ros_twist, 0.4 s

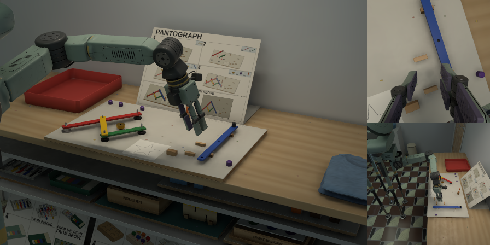R 664 -424 97, 23 -24 -94, -38 -92 14, 37. Base. Camera -768 -976 753, 85 35 -39, 38 -92 0

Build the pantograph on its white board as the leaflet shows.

twist: {linear: {x: -0.002, y: -0.086, z: 0.000}, angular: {x: -0.19, y: 0.13, z: 0.56}}
gripper: {position: 0.037}
cmd_vel: {linear: {x: 0.000, y: 0.000}, angular: {z: 0.000}}
